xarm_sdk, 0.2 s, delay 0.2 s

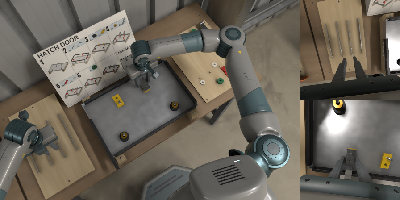R 607 -102 60, 0 0 -100, 1 100 0, 43. L 518 371 136, 0 0 -100, 0 -100 0, 26. Base. Camera 138 155 1169, 31 -20 -93, -53 -85 0
right.set_servo_cartesian([607.0, -101.8, 59.9, -179.9, 0.2, 179.6])
right.set_gripper_position(287)
left.set_servo_cartesian([518.4, 370.6, 136.2, 179.8, -0.1, 0.1])
left.set_gripper_position(171)
base.move(0.0, 0.0, 0.0)

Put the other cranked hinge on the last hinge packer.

right.set_servo_cartesian([612.5, -147.2, 122.6, -179.9, 0.2, 179.6])
left.set_servo_cartesian([518.5, 370.7, 136.1, 179.9, -0.1, 0.1])
base.move(-0.1, -0.1, 0.0)
